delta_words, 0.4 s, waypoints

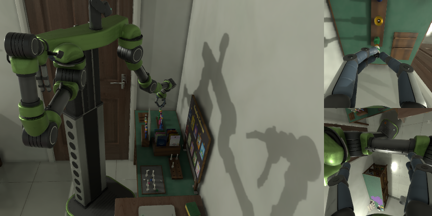R -393 497 909, 1 90 43, 7 42 -90, 126, tips 0 -75 146, 12 74 147, -12 74 147. L 104 1284 1913, 0 100 0, -100 0 -9, 5, tips 0 11 146, 12 -9 146, -12 -12 147. Base. Camera 2165, 5 56 82, 100 -9 0

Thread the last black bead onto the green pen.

R tipaway 0 L right 0 open 5t500503500i500497500m500496500 B500500500
